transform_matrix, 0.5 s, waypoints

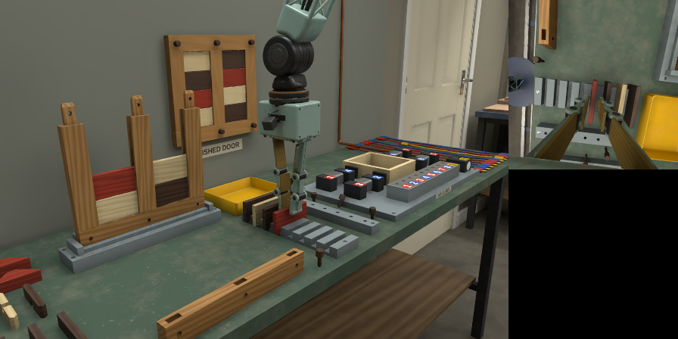R 725 99 55, 0 -1 -100, 100 -1 0, 23. Base. Camera 87 803 412, 71 -65 -28, -69 -73 -3
matrix: 0.013 1.000 0.000 0.725 1.000 -0.013 -0.007 0.099 -0.007 0.001 -1.000 0.055; gripper: 0.023
base: 0.000 0.000 0.000

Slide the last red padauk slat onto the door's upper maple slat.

matrix: 0.013 1.000 0.001 0.725 1.000 -0.013 -0.007 0.100 -0.007 0.002 -1.000 0.055; gripper: 0.000
